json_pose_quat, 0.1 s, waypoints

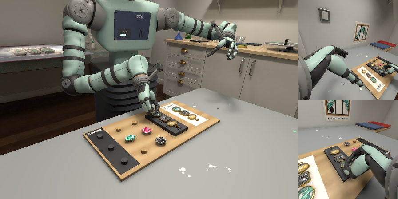R 506 -94 29, 47 40 -79, 65 -76 0, 0, tips 17 33 89, 16 42 90, 6 37 62. L 479 199 204, 3 -80 -60, -99 5 -13, 81, tips 13 10 103, 18 -89 104, 3 -89 105. Camera 945 -399 316, -78 48 -40, 51 86 4
{"right": {"position": [0.506, -0.094, 0.029], "rotation": [0.112, -0.887, -0.325, -0.307], "gripper": 0.000, "thumb": [0.017, 0.033, 0.089], "index": [0.016, 0.042, 0.090], "middle": [0.006, 0.037, 0.062]}, "left": {"position": [0.479, 0.199, 0.204], "rotation": [0.281, 0.595, -0.669, 0.345], "gripper": 0.081, "thumb": [0.013, 0.010, 0.103], "index": [0.018, -0.089, 0.104], "middle": [0.003, -0.089, 0.105]}}

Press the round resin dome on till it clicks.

{"right": {"position": [0.508, -0.095, 0.030], "rotation": [0.110, -0.890, -0.321, -0.306], "thumb": [0.015, 0.034, 0.091], "index": [0.016, 0.042, 0.091], "middle": [0.005, 0.036, 0.062]}, "left": {"position": [0.480, 0.199, 0.205], "rotation": [0.280, 0.593, -0.671, 0.346]}}
